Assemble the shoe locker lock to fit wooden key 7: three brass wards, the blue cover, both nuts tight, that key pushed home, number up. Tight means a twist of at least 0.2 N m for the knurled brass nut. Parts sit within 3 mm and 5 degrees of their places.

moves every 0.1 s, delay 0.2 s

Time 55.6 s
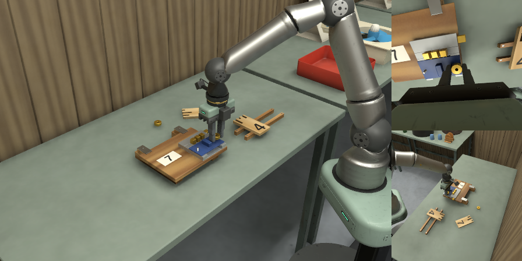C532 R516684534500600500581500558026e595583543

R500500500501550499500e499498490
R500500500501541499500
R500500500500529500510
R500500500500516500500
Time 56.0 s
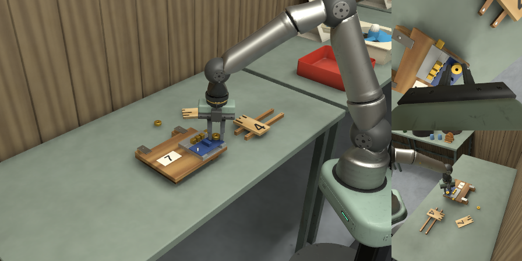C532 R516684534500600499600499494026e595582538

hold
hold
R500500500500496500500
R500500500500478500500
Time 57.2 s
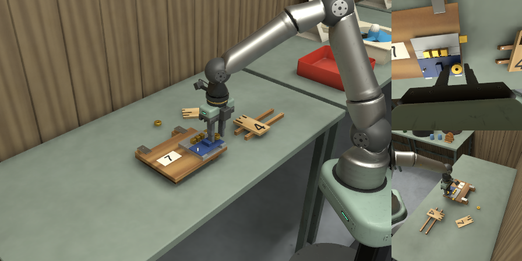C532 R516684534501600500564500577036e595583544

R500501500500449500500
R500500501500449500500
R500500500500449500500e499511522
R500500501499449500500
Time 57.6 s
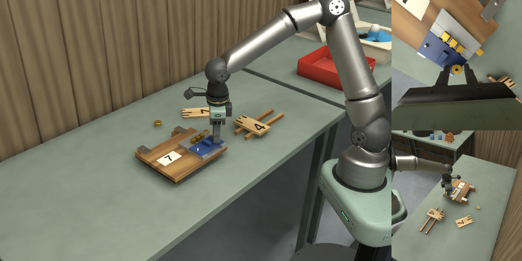C532 R516684534501600500491500600036e595586551

R500500501499449500500
R500500500500449500500e497515523
R499501500500449500500
R499501501500449500500
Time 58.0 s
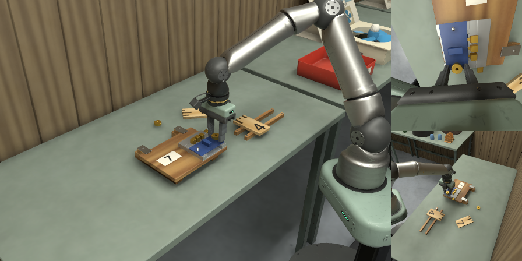C532 R516684534501600500423501563036e595591561

R500500500500449500500e496519523
R500500500499449500500
R499500500499449500500
R499500500500449500500e494522520
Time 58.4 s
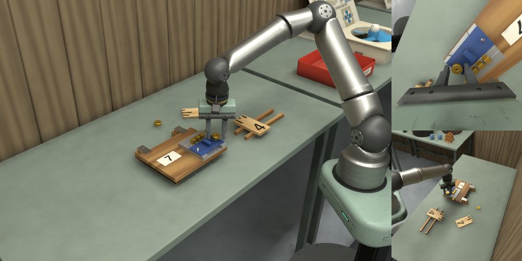C532 R516684534501600500401501490036e594599571

R500501500500449500500
R500501500499450500500
R500500499499449500500
R500500499500449500500e493524515
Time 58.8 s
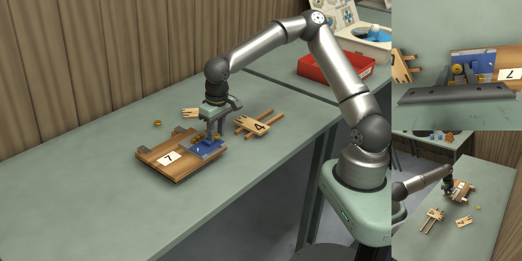C532 R516684534501600500437501422036e591609580

R500500499500451500500
R499500500499460500500
R499500500499471500500
R500501500500485500500
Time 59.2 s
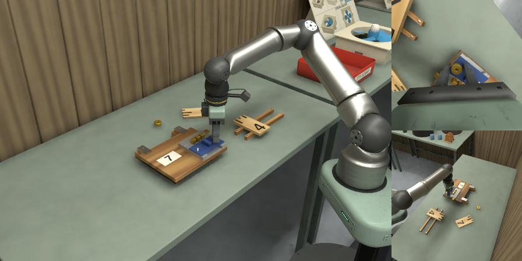C532 R516684534501600500507500400036e588618587

hold
hold
R500500499500500500465
hold
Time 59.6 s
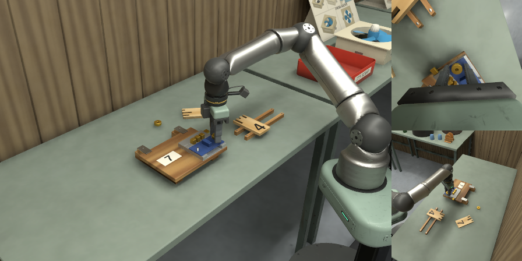C532 R516684534501600500526500404036e587622588

hold
hold
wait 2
R500500500500522500500
R500500500500544500500e506483492
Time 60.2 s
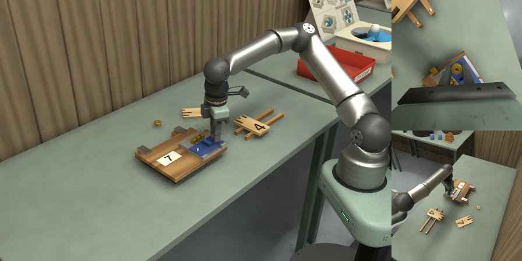C532 R516684534501600500526500404026e587621588

R500500500501550500500
R500500500501551500500
R500500500501551500500e506479486
R500500500501551500500
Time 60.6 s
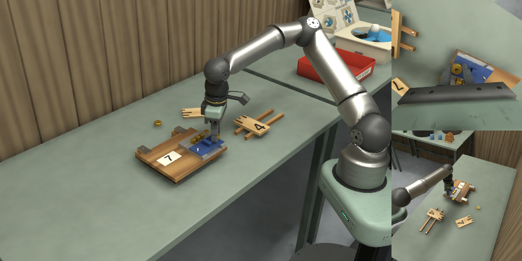C532 R516684534501600500474500403026e589615585

R500500500501552500500
R500500500501551499500
R500500500500551499500e504480481
R500500500501551500500
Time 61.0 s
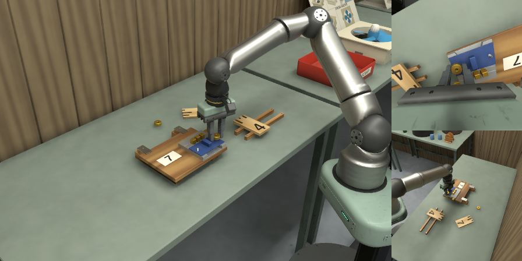C532 R516684534500600500409500459026e592605577

R500500500501551500500e504482478
R501500500500551499500
R501500500500551499500
R501500500501551499500e502484477
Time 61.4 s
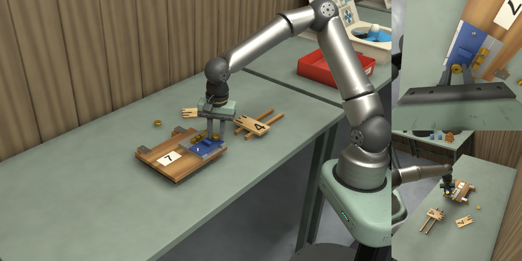C532 R516685534500600500407500536026e594596568

R501500500501552499500
R500500500501551500500
R500500500501551500500e501490480
R500500500501551500500
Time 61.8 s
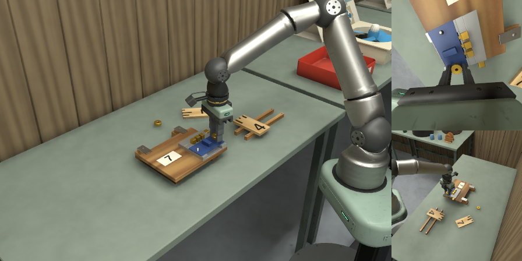C532 R516685534501600500460501592026e595589558

R500500500501551500500
R500500500500551499500
R500500500500551499500e499495485
R500499500501551500500
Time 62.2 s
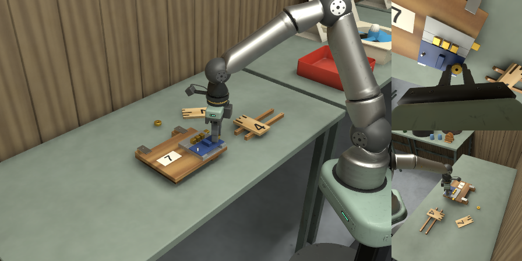C532 R516685534500600500527500596026e595585548

R500499500501551500500
R500499500501552499500e499497488
R500500500501552499500
R500500500501549499500
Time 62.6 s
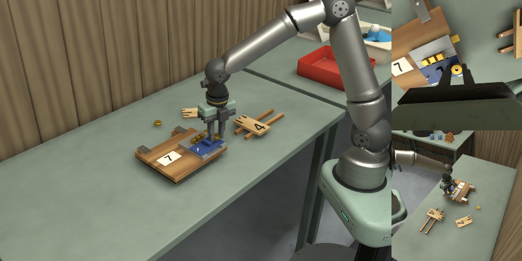C532 R516685534500600499592500539026e595583541

R500500500501540500500
R500499500500529500510
R500499500500515500500
hold
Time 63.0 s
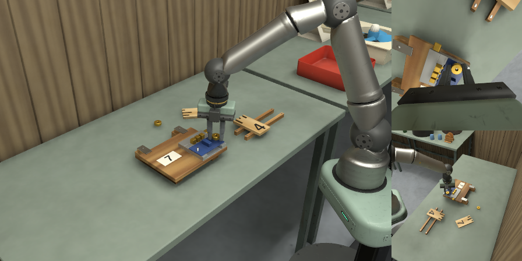C532 R516685534501600500596499474026e595582536

hold
R500500500500496500500
R500501499500477500500e500502508
R501501500500457500500
